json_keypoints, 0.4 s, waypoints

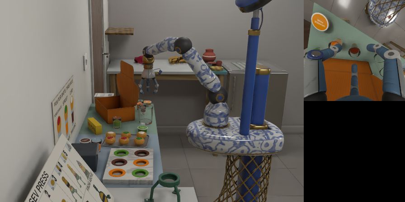R 439 -282 142, -1 1 -100, 0 100 1, 68, tips 0 -42 147, 36 21 147, -36 21 147. Base. Camera 510 1864 747, -4 -95 -30, -100 4 1
{"arm": {"points": [439.7, -283.1, 262.0, 438.9, -326.5, 141.7, 438.8, -238.3, 142.2], "thumb": [0.0, -42.1, 146.8], "index": [36.4, 21.2, 146.7], "middle": [-36.4, 21.2, 146.7]}, "base": [0.0, 0.0, 0.000]}

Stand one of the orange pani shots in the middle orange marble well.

{"arm": {"points": [490.7, -355.0, 227.3, 490.7, -399.3, 107.3, 490.7, -310.8, 107.3], "thumb": [0.0, -42.4, 146.9], "index": [36.2, 21.5, 147.1], "middle": [-36.2, 21.5, 147.1]}, "base": [-0.1, -0.1, 0.000]}
